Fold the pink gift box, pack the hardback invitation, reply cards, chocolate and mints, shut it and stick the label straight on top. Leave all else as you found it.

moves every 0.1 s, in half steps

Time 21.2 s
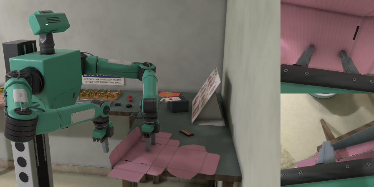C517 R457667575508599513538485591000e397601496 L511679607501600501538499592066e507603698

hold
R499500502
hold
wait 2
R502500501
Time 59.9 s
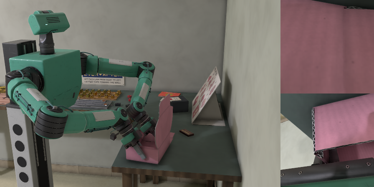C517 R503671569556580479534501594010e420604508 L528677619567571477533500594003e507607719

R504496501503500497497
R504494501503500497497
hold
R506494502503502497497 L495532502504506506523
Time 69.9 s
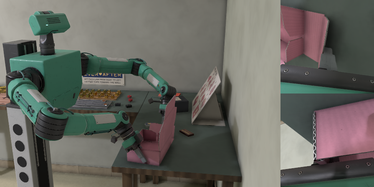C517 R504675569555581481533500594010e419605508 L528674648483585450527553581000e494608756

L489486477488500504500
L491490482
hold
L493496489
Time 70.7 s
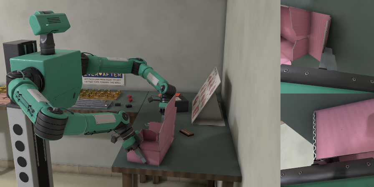C517 R504675569555581481533500594010e419605508 L527669645483584449527554580000e494607756

L481456453519502494500e529466453
L481464457526502492521
L486468468531500490500
L488474473536500489521
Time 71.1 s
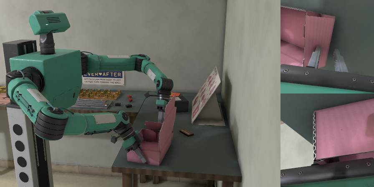C517 R504675569555581481533500594010e419605508 L524662637488593466530536588041e500599746

L488480473538500488500
L489484471539502486518
L488490468539502486500
L489492466536500489505
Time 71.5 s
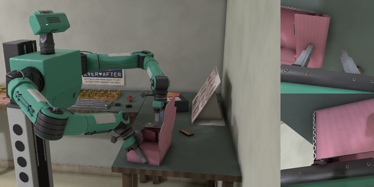C517 R504675569555581481533500595010e420605508 L522659631497600491532509594074e506592729

L484502461519500494500
L484510456500500500500
L488518468481500506500e501520498
L496520482469500510485
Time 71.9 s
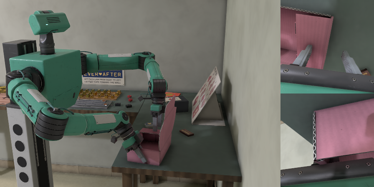C517 R504675569555581481533500595010e420605509 L520661624496599488531513594074e507592720

L505520485466500507500
L514522479465498503476
L512520479466496499500
L506518483470496496500
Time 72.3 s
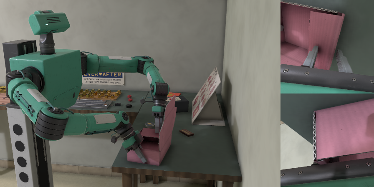C517 R504675569555581481533500594010e420605509 L521665619494593464530536588045e506599729

L501516490487494489500
L502514494503494486500
L501508496507496487500
hold
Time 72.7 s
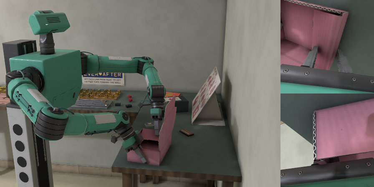C517 R504675569555581481533500594010e420605509 L521667618503593463530534589045e505601730

hold
hold
hold
L503518499516498484497
L503532499530496468491
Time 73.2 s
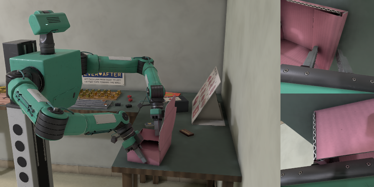C517 R504675569555581481533500594010e420605508 L521668618506594466531530590042e506600728

L503534497534496463500
L506532500528496468493
L505528504518498472500
L501528503509498474485
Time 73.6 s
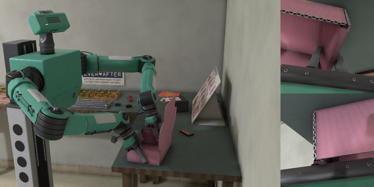C517 R504675569555581481533500594010e420605509 L522674619530594486532504595030e508597716

L504516506495498477500
L504506508486500480490e498504525
L505502510477500486490
L505494510474498489490
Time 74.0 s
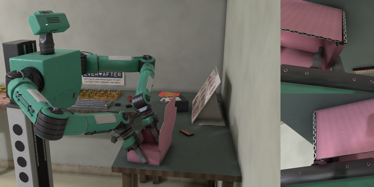C517 R504675569555581480533500594010e420605509 L523674620544587479532507594019e507597720

L505486510483498488490
L504480506495498483492
L504482501509500482500
L504488501515502482500
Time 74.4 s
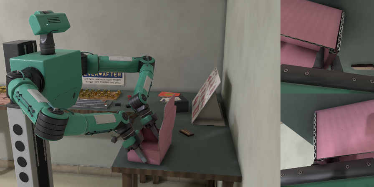C517 R504675569555581481533499594010e420605508 L524672621552582476531507595014e507598722

L502494501511502487500
R499518496495502496500
hold
hold
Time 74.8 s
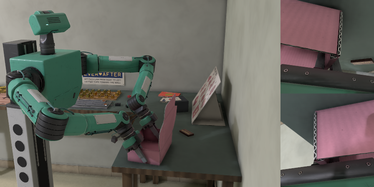C517 R504675569555582482533499594010e420605509 L524671621557580481532500595011e508597719

L497494501485502505495
L497494501475502510500
L497494501480502510500
L499492502491502507500
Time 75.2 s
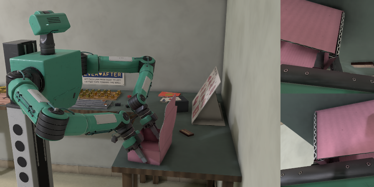C517 R504675569554582482533499594010e420605509 L524672621554580475531508595014e507599723

L498494499504502499500
R498518493 L498496499513502494500
L498496499508502496500
L499496497500502500500
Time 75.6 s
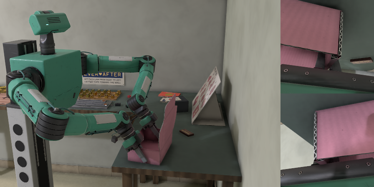C517 R504675569555582481533499594010e420605509 L524671621558580482531499595010e508597718

hold
hold
L500512500496502499508
L501526503497502497500
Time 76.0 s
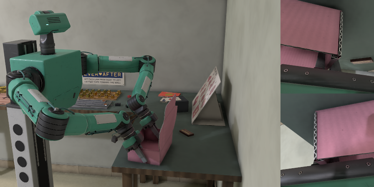C517 R504675569554582481534499594010e420605509 L525672621557580481532499595010e508597718

L501536503
L502542501
L502548501
L504554499
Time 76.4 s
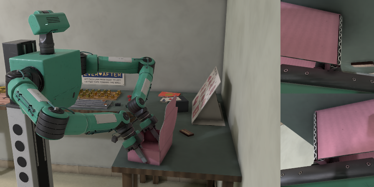C517 R504675569554582480534500594010e421605509 L525675621557579480532500595011e507600718

L506554500
L508552501
hold
L509548499
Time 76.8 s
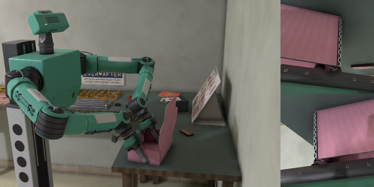C517 R504675569554582480534500594010e421605509 L524676621555581481532501595010e507600718

L506530500
L504512501
L504510501
L504510499
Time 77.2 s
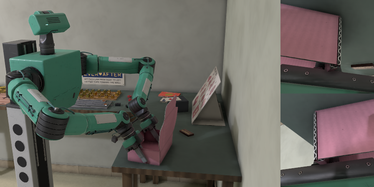C517 R504675569554582480534500594010e420605509 L524676621555582481532500595010e507600719

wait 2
L503518499
L503524499
L504534499
L506544500
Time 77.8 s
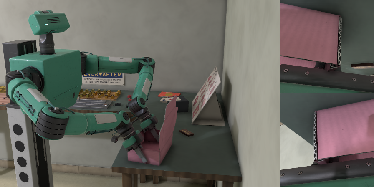C517 R504675569554582480534500594010e420605509 L524676621555581481532501595010e507600718

L506548500
L506548500
L506548500
L506544500
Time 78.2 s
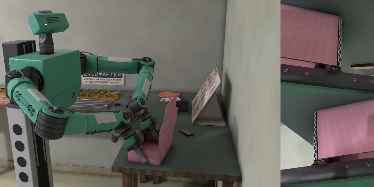C517 R504675569554582480534500594010e421605509 L524676621555581481532501595010e507600718

L504528501
L502512501
L502510501
L502510501
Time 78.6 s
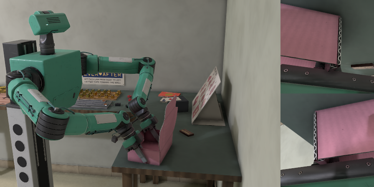C517 R504675569554582480534500594010e420605509 L524676621555581481532500595010e507600719

hold
hold
L500500500489498494492
L499490502484498497500
L499490502485500495500
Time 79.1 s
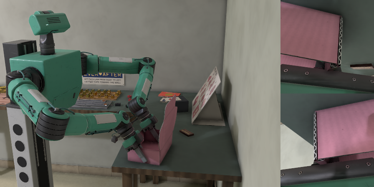C517 R504675569555581480534500594010e420605509 L524675621556581480531503595010e507600720

L500492500489502496500
L500498500492504497500
L501506498497504497506
L501514498
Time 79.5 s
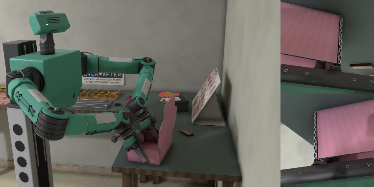C517 R504675569555581480534500594010e420605509 L524675621556580480531502595010e507600720

L503522499e498512499
L504532499496502494500
L504542499
L504544499
